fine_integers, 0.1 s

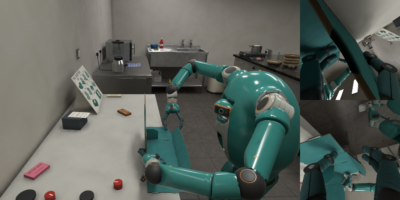R 369 -141 28, -4 55 -84, -98 14 13, 60, tips 0 -40 146, 12 37 147, -12 38 146. L 489 174 45, 9 -93 -35, 84 -13 54, 65, tips 0 42 146, 12 -40 147, -12 -41 146. Base. Camera 469 1003 636, 3 -93 -36, -100 -4 2
36875,-14064,2776,-17502,20896,6591,6031,0,-3977,14581,1152,3741,14686,-1152,3787,14637,48855,17414,4455,17080,9934,-5748,6542,0,4173,14561,1152,-4050,14671,-1151,-4106,14650,0,0,0

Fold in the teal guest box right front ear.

37929,-12697,1692,-17407,21003,6624,6043,0,-3979,14588,1151,3774,14689,-1152,3820,14640,48522,17338,2747,17156,9862,-5644,7802,0,3975,14495,1151,-7054,14272,-1152,-4074,14648,-6,0,0
